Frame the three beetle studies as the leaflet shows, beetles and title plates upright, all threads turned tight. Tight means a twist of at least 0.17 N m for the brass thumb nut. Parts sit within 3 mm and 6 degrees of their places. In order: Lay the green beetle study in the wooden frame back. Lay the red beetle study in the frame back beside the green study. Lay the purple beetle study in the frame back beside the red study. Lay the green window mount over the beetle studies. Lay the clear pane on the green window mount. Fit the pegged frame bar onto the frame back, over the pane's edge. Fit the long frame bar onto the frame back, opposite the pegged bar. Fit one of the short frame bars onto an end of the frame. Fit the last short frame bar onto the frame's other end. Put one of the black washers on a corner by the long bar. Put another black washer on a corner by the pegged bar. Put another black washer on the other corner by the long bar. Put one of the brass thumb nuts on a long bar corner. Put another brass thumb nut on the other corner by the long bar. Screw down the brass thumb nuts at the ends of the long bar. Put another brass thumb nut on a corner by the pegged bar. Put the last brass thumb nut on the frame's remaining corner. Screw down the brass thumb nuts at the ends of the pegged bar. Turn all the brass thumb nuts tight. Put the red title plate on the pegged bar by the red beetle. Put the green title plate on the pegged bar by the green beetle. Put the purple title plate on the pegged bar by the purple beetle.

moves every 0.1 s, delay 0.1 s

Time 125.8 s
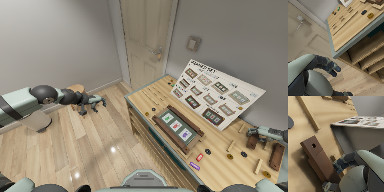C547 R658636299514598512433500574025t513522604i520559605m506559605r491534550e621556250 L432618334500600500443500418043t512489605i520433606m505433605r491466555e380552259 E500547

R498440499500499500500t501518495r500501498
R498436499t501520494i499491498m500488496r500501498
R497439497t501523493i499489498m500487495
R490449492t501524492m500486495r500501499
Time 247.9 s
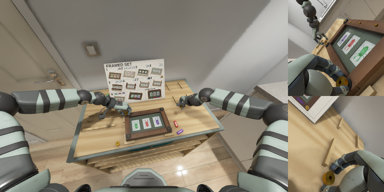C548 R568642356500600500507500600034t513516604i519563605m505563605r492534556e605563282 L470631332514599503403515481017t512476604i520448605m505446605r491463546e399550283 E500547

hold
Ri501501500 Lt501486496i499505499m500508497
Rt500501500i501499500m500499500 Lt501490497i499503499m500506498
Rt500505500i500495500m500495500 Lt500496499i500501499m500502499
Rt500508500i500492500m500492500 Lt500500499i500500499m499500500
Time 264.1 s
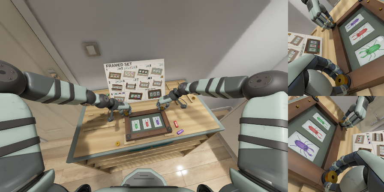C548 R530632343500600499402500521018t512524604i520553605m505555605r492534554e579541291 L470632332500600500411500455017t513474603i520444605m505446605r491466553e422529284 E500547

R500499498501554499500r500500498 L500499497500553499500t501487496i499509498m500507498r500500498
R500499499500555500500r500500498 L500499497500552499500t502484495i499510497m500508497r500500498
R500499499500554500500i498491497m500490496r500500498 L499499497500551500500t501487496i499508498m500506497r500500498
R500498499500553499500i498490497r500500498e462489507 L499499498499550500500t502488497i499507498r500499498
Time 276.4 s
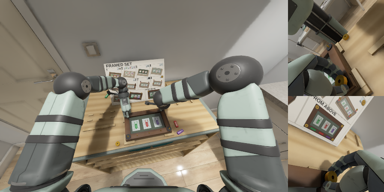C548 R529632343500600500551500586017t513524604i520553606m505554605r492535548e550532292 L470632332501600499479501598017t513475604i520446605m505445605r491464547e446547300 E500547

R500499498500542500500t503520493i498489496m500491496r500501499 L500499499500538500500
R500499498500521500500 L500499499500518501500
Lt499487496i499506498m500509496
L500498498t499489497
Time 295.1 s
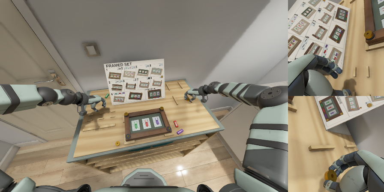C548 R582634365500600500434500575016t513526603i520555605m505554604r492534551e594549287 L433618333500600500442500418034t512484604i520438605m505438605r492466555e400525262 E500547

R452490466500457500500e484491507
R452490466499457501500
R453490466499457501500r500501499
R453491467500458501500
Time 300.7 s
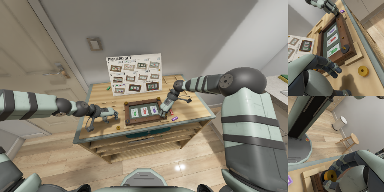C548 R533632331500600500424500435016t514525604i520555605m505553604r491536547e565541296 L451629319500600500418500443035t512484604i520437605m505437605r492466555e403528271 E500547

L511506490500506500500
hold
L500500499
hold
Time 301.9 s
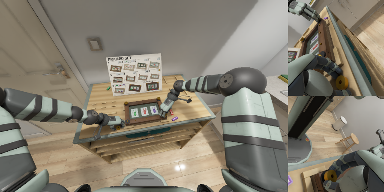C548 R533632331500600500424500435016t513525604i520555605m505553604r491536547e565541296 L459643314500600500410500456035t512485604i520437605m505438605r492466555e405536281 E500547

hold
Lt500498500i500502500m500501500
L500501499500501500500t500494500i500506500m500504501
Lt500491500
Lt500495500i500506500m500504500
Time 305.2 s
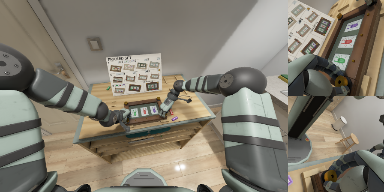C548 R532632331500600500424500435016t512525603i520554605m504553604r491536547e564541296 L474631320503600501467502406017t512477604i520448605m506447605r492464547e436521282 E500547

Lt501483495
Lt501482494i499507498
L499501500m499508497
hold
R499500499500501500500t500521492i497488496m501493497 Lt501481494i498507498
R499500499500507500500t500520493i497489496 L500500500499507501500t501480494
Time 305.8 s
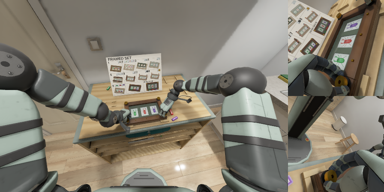C548 R532632331500600500424500435016t512525603i520554605m504553604r491536547e564541297 L474632321502600501467502406017t513477604i521449605m505447605r492464547e436521283 E500547

R500499498500516500500 L500500500499515502500i498508497
R500499499500532499500t501519494i498490497m500494498 L500500500499527501500t501480493
R500500499500547499500t502519494 L500500499500538500500
R500500499500555500500t504513497i499494499m500496499 L500500499500543500500
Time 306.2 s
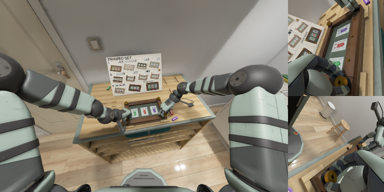C548 R533632331500600500407500464016t509525604i519554605m506554604r491536547e568538294 L474632320500600499442500419016t513477604i520449605m505447605r492464547e429523282 E500547

R500500499500557500500t504512497 L501500499500545499500
R501500500500557499500t505513496 L501500500500545499500
R501500499500557499500t506515495i499493498m500494498 L501500500500544499500
R501500499501556499500t506517494i499492497 L502500499500543499500
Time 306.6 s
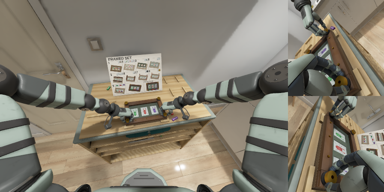C548 R533631331500600499411501545017t509525604i519555605m506554605r491536547e576529285 L474632320500600500405500469016t513477604i520449605m505447605r492464547e419528283 E500547

R501500499501555499500t506518494i499491497m499493497e478485495 L502500499500543499500
R501500499500552499500e475491501 L502500499500541500500
R501500499500549500500e476498506 L502500499500538500500
R501500498500548500500t505517494e474506513 L502500499500537500500
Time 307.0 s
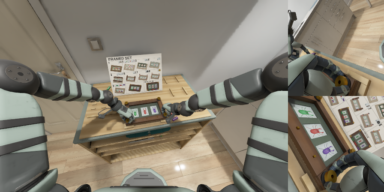C548 R534632331501600499459501591017t510526604i519555605m506554604r491536547e570523282 L474632320500600500402500522016t513477604i520449605m505447605r492464547e425532289 E500547

R501499498500549499500e465510516 L502500498500538500500
R501499499500551499500 L502500498500539500500
R500499499501554499500e444511511 L502500498500541500500
R500499499501557499500t503511497i499492498m500496499 L502500498499543500500t499480493
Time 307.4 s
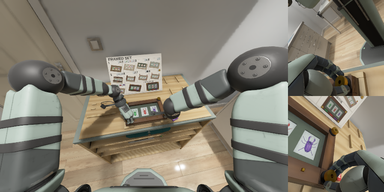C548 R533632330500600499537501593016t512526604i519556605m505554604r491536547e556525287 L474632320500600500433500574016t514477604i520449605m505447605r492464547e436535293 E500547

R501499499501558499500 L503500498499544500500
R501499499500553500500t503514496i499491498m500495499 L503500497500540500500
R501499498500533500500t504517495m500494498 L503500497500525500500
Rt503512497i499493498m500496499 L503500497500510500500
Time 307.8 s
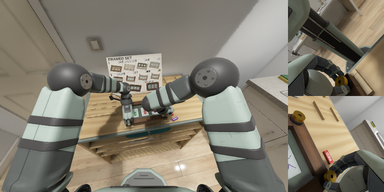C548 R533632330500600500588500547017t512525604i519555605m505554604r491536547e539532290 L474632319500600500479500598016t514477604i520449605m505447605r492464547e453537295 E500547

hold
hold
Lt498480493
hold
R502499498
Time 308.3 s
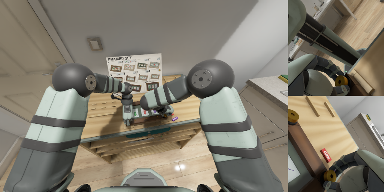C548 R533632330500600500593500537017t512525604i519556605m506554605r491536547e537534291 L474632319500600500488500599016t514477604i520449605m505447605r492464547e456537295 E500547

hold
hold
R502499499t502509498i499495499m500497499 L502500498500499500500t498486496i499505499m500505498
R501500500500497500500t500503500i500498500m500499500 L501500499500497500500t499496499i500502499m500502499
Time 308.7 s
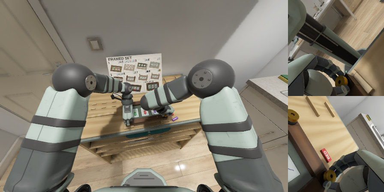C548 R533632330500600499593500538017t512525604i519555605m506553605r491536547e537533291 L474632319500600500488500599016t513477604i520449605m505447605r492464547e456537295 E500547

R501500500500491500500t500499500i500501500m500501500 L501499499500491500500t500501500i500499500m500499500
R501499499500483500500 L500499500500482501500
R500500499500469501500i500501500m500502500 L500500500500468500500t500501500i500499500
R500500499500457501500t500500499i500501500m500502500 L499500500500456500500i500499500m500500499
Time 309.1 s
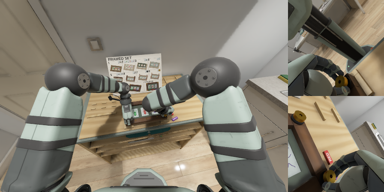C548 R533632330500600499584500554021t513522605i519557605m506554605r491536547e538532290 L473632320500600499470501595020t513478604i521447605m505445605r492464547e451537295 E500547

R500499499500452501500t499498500i500504500m500504500e535487494 L499499499500450500500t501504500i500497500m500498500
R501499499501451501500t499494500i500506500m500506500r500499503 L500499499501449501500t500505500i499492500m500495500r500501503
R501500499500451501500t500495500i500504500r500499504 L501499499501449501500t500504500i499492500m500494500r500502505e457492484
R502500499500451500500i500501500r500500505e552495490 L502499498500449500500i499495500r500502507
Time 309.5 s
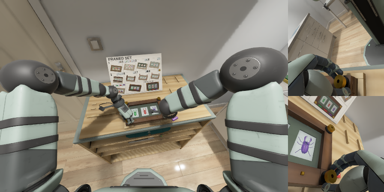C548 R533632330500600499530501595028t512519605i519561606m506559605r491535548e552526287 L473632320500600500414500551028t513482604i520442605m505441605r492465548e433534292 E500547

R501500499500452500500r501499505e538493487 L501499498500450500500m500498500
R500498499501452501500e535497488 L500499499501451500500r500500504
R499498499501451501500r500499503 L500499499501450500500m500501500
R500499500500450501500 L501499499501449500500
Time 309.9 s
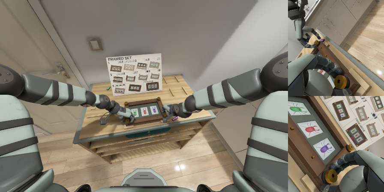C548 R534632330501600500463501593031t513517604i519561606m506561605r492534554e570524283 L473632320501600500402501481033t513483604i520438605m505438605r492466554e419531285 E500547

R501500500500450501500 L501499500500449501500r500500501
R502500500500450501500r500500501 L501500500500450501500
R501500500500454500500 L501499500501453500500e539485503
R500499499500459500500 L500499500501457500500
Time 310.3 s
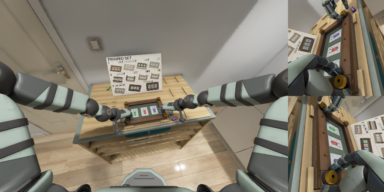C548 R534632331500600500411500546031t513517604i519561606m506561605r491534555e582530283 L473632319500600499439499420032t513483604i520438605m505439605r492466555e422525282 E500547

R499499499500461501500 L500499500501460500500
R500499499500462501500 L501499500501460500500
R500500499500462500500 L501499500501460500500e563499496
R500500498500459500500 L500499500501456500500
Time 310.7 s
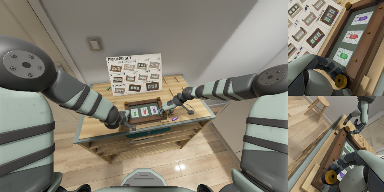C548 R533632331500600500400500491031t513517604i519561606m506561605r491534555e578534288 L474632320500600500493500400032t513483604i520438605m505439605r492466555e447519281 E500547

R499499499500456500500 L499500500500452500500e542512502
R498499499500466500500 L499499500501463500500
hold
R499499498500497500500 L498499499501496500500
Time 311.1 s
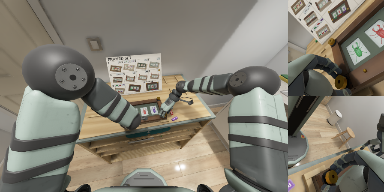C548 R533632331500600500419500442031t513517604i519561606m506561605r491534555e569539294 L474632320500600500546501411032t513483604i520438605m505439605r492466555e465522280 E500547

hold
R500499498 L500499499500500500500
hold
hold
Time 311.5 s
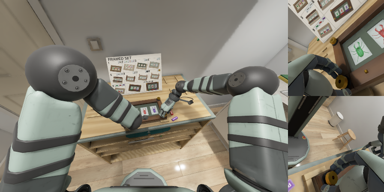C548 R533632331500600500419500442031t513517604i519561606m506561605r491534555e568540295 L474631320500600501547501412032t513483604i520438605m505439605r492466555e466523281 E500547

L499500499
hold
R497499499 L498500498
R497499499
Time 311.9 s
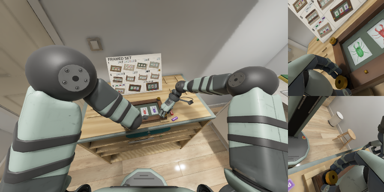C548 R533632331500600500419500442031t513517604i519561606m506561605r491534555e568540295 L474632320500600501547501412032t513483604i520438605m505439605r492466555e466523281 E500547

hold
hold
Rt500501500i501498500m500499500 Lt500498500i500501500m500502500
R500499499500501500500t500505500i501495500m500495500 L500500499500501500500t500495500i500505500m500505500
R500499499500503500500t500508500i500494500 L500500499500503500500t500492500i500508500
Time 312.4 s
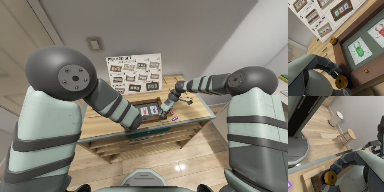C548 R533632331500600500419500442031t513517604i520561606m506561605r491534555e568540295 L474632320500600501547501412032t513483604i520439605m505439605r492466555e466523281 E500547

R499499499500505500500t500504500i500494500m500495500 L499499499500505500500t500496500i500504500m500505500
R499499498500510500500t500504500i500494500m500495500 L499499499500511499500t500496500i500505500m500505500
R499499498500517500500t500501500i500499500m499500500 L499499499500518499500t500501500i501500500m500505500e480498504
R499500499500528499500t500505499i499497499m500498499 L499500498500528500500t500494498i500503499m500502499
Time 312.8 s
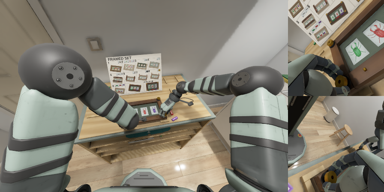C548 R533632331500600500412500452020t513523604i520554606m506556606r491534555e570539294 L474632320500600500536500407021t513478605i520445605m505445606r492466555e464522281 E500547

R500500499500536499500t502512497i499495498m499495498r500500497 L499500498500537500500t500486496i499506498m500505497r500500497e465493501
R500499499501540500500t502517494i498491497m500492497 L499500498499541500500t501480493i498509497m500507496e464492497
R499499499501540500500 L498499498500541500500e460495497
R499499499500539500500t502512497i499492498r500500498 L498499499500541499500i499509498m500509497r500500498e448503501
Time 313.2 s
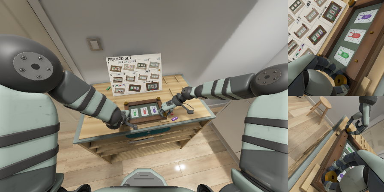C548 R533632331500600500400500494018t512525604i520554605m505556605r491534553e577535288 L474632320500600500492500400017t514475604i520446605m505445605r492466553e451519281 E500547

R499499499500540499500r500500498 L498499499500543499500t500484495r500500498
R499499499500543499500r500500498 L498499499500546499500r500500498
R499499499500546499500r500500498 L499499499500549500500i499509497r500500498
R499499498500549500500r500500498 L499499499500553500500
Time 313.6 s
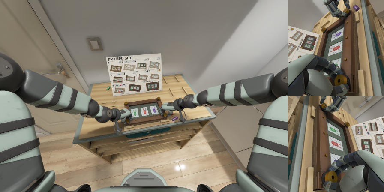C548 R533632330500600500419501558017t512525604i521553605m505555605r491534551e581529283 L474632320501600500429501429017t514474604i520446605m505445605r492466551e429522282 E500547

R500499498500552500500t503515495r500501498e472488502 L499500499499555500500t499484495r500500498
R500499499500550499500t503517494i498491497m500492497r500501498 L499499499499553499500
R500499499500546499500t504518494i498490497m500490497r500501498e449491508 L499499499500549500500
R499499499501546499500i497489496e454502512 L499499499500548500500t499483494r500499498
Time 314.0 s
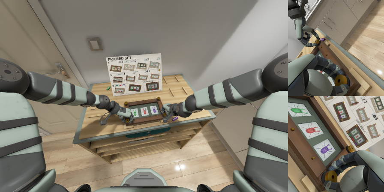C548 R533632330500600499477501597017t512526604i521554606m505556605r491535548e570524282 L473632320501600499400501497017t514475604i521446605m505445605r492466549e424528285 E500547

R500499499501548499500t502512497i498492498m500493498r500501499e457510514 L499499499500549500500
R500499499500551500500t503514496i498491497m499492497r500501499 L500500500500552500500
R500499499500554500500t502513496i498492497m499493497 L500500500500555500500t500486495i498508498r500499499
R500499499500556499500t502513496m500494497 L500499499500557500500t500484494i498509497
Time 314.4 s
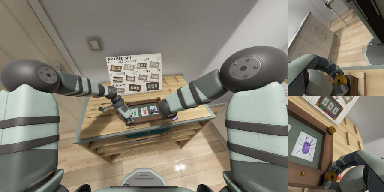C548 R533631330500600499545501589017t513525604i521554606m505555605r491536547e551525287 L473632320501600500424501565016t513474604i521446605m505445605r492465547e434534292 E500547

R500499499500556499500 L500499499500557501500m499510495
R500499498501546500500 L500500499500547501500
R500499498501524500500t502514495m500493497 L500499499499525500500t501486496i499508498m500510496
R500499498500507500500t502513496m500493498 L500499499500507500500t501484494i499508497
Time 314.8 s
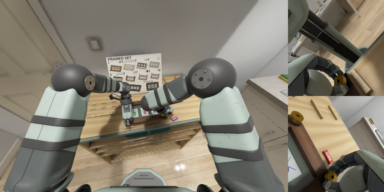C548 R532632330500600500592500539017t513525604i520554605m505555605r491536547e536532289 L473632320500600499486501599016t512474604i520446605m504445605r492464547e454538295 E500547

Rm500494498
Rm500493498 Lt501486496i499507498
Rt501507498i499495499m500496499 Lt500492498i499504499m500505498
R500499498500498500500t500501500i500499500m500499500 L499499499500498500500t500499500i500501500m500501500
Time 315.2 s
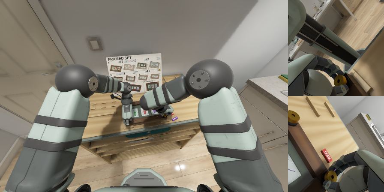C548 R532632330500600500593500537017t514525604i520554605m506555605r491536547e535533290 L473632320500600499488501599017t513474604i520446605m505445605r492464547e456538295 E500547

R500499498500494500500t500499500i500501500m500501500 L499500499500494500500t500501500i500499500m500499500
R500499498500488500500 L499500499500488500500
R500500499500478500500t499499500i500501500m500501500e511493499 L499500498500477500500t500501500i500499500m500499500
R500500499500464500500m500501500 L499500498500463500500t500501500i500499500
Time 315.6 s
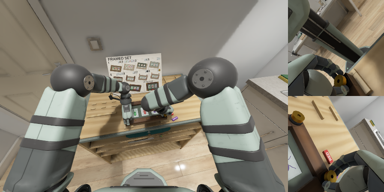C548 R533632330500600500589500545020t514523604i521556606m505557605r491536547e536532290 L473632320500600499480501598020t512476604i521445605m505443605r492464547e454538296 E500547

R500499499500454500500t499495500i500504500m500505500 L500499498501453500500t500504500i500496500m500496500
R500499498500451501500t499494500i500505500r500499504 L501499498501450500500t501506500i500494500m500496499r500501504
R501499498500452501500i499504500m500503500 L501499498500450500500i499495500m500496499r500502505
R502500499500453501500r500499504 L501499498500450500500m500499500r500502506
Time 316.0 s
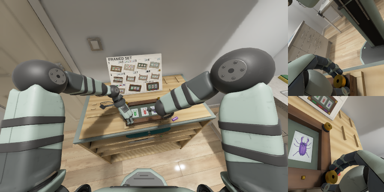C548 R533632330500600499540501591029t513519605i521560606m506561605r491536548e547526287 L473632320500600500421500561028t512480604i521441605m506439605r492465548e438535294 E500547

R502500500500453501500t500499500r500499505e555498492 L501499499500451501500t500501500r500501505e468490483
R501499499500453501500e542497488 L501499499500452501500r500500504
R500498499501452500500r500499504e539502490 L501499499501452500500m500501500
R500498499501451500500 L500499499501450500500
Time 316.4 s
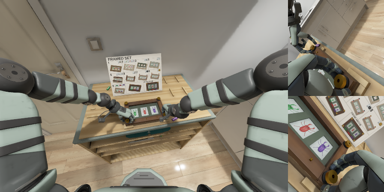C548 R533632330500600499475501597031t513517604i520561606m506561605r491534554e566524284 L473632320500600499400500494032t513482604i520439605m506438605r492466554e424530287 E500547

R500499500500450501500 L501500499501449500500
R501500500500450501500 L502500500501449501500
R501500500500452501500 L501499500501451501500
R501500500501456501500 L500499500501455500500e541486499
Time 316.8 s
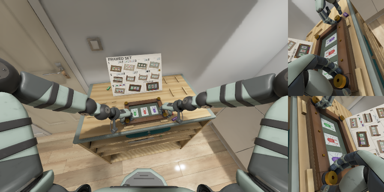C548 R533632331500600500418501557031t513517605i520561606m506561605r491534555e581529282 L473632320500600500430500429031t513482604i520439605m506439605r492466555e424525282 E500547

R500499500501460500500 L500499500501458500500
R499499499500462500500 L500499500500460500500
R499499499500462500500 L501499500500460500500e558498498
R500500499500461500500 L501500500501459500500e540508505
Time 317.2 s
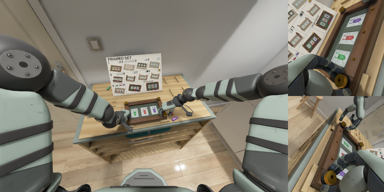C548 R533631331500600500400500502031t513517605i520561606m506561605r491534555e580533287 L473632320500600500482500402031t513482604i520439605m506439605r492466555e446519281 E500547

R499499499500458500500 L500499500501455500500e537512505
R498499499499457500500 L498499501501454500500
R499499499499471500500 L498499500501469500500
R499499498500489500500 L499499499501487500500
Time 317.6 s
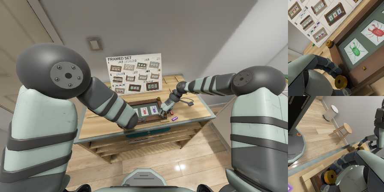C548 R533631331500600500416500445031t513517605i520561606m506561605r491534555e570539293 L474632320500600500542500409031t513482604i520439605m506439605r492466555e463522281 E500547

R499499497 L499499498
hold
hold
hold
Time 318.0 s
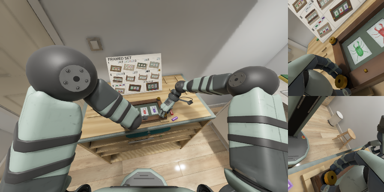C548 R533631331500600500418500442031t513517605i520561606m506561605r491534555e568540295 L474632320500600501547501412031t513482604i520439605m506439605r492466555e466523281 E500547

L500500500
hold
hold
L499499499
hold
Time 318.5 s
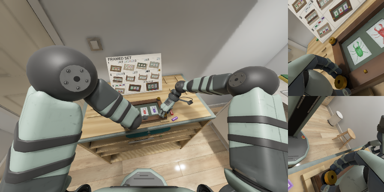C548 R533632331500600500418500443031t513517605i520561606m506561605r491534555e568540295 L474632320500600501547501412031t513482604i520439605m506439605r492466555e466523281 E500547

hold
Rt500504500i500496500m500496500 L499500499500501500500t500497500i500503500m500504500
R500499499500501500500t500505500i500494500m500494500 L499500499500502500500t500494500i500506500m500505500
R500499499500503500500t500505500i500494500 L499500499500503500500t500493500i500509500m500505500
R499499499500505500500t500505500i500494500m500494500 L499499499500505499500t500496500i500505500m500505500
R499499499500511500500t500504500m500499500 L499499499500510499500t500502500i500505500m500505500
